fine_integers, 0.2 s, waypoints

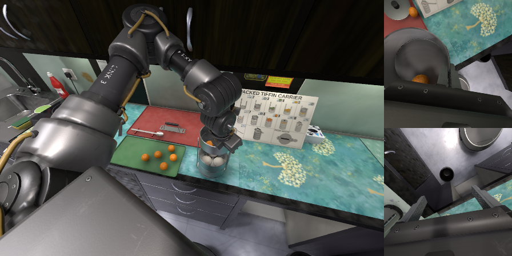R 355 -524 327, 0 0 -100, 0 100 0, 110. L 482 108 233, 40 -16 -90, -36 -93 0, 4. Base. Head 33 44. Camera 119 44 663, 61 39 -69, 54 -84 0
35484,-52352,32654,-1,-31413,-6,11000,48218,10815,23339,29353,-5465,6675,406,0,0,0,5704,7681

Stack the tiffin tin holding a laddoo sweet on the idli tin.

35496,-52364,32664,-1,-31415,-3,11000,48174,10781,19343,29364,-5494,6739,0,1,3,-1,5701,7681
